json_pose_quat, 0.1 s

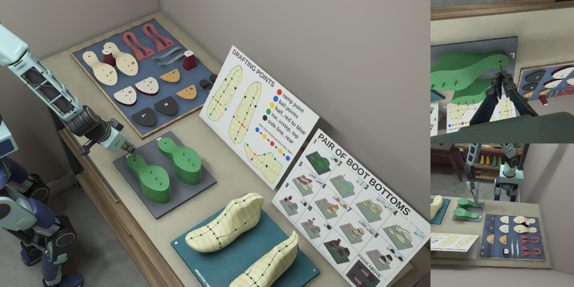R 392 -322 105, 47 9 -88, -17 99 1, 4. Base. Camera 8 -1260 1323, 39 50 -77, 79 -61 1
{"arm": {"position": [0.392, -0.322, 0.105], "rotation": [0.247, -0.081, 0.965, 0.027], "gripper": 0.004}, "base": [0.000, 0.000, 0.000]}

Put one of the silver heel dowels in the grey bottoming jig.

{"arm": {"position": [0.392, -0.321, 0.103], "rotation": [0.247, -0.081, 0.965, 0.026], "gripper": 0.000}}
